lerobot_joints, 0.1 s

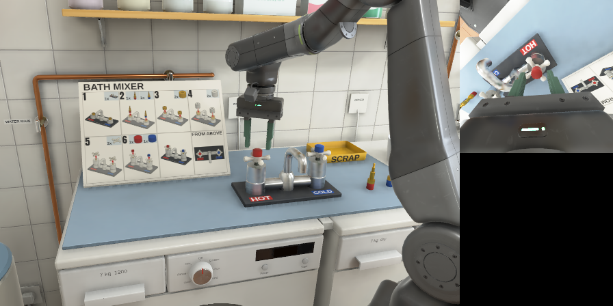R joints 13 30 77 0 73 56, 533 -181 158, -1 0 -100, 93 35 0, 44. Torso joints 410. Base. Camera 71 589 471, 54 -76 -36, -81 -59 3
{"j1.pos": 13.5, "j2.pos": 30.2, "j3.pos": 77.1, "j4.pos": -0.1, "j5.pos": 72.9, "j6.pos": 55.7, "grip.pos": 40, "t1.pos": 409.9, "forward.pos": 0.0, "left.pos": 0.0, "turn_left.pos": 0.0}

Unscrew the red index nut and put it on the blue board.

{"j1.pos": 13.5, "j2.pos": 31.0, "j3.pos": 78.4, "j4.pos": -0.1, "j5.pos": 70.7, "j6.pos": 55.8, "grip.pos": 40, "t1.pos": 409.9, "forward.pos": -0.1, "left.pos": 0.2, "turn_left.pos": 0.0}
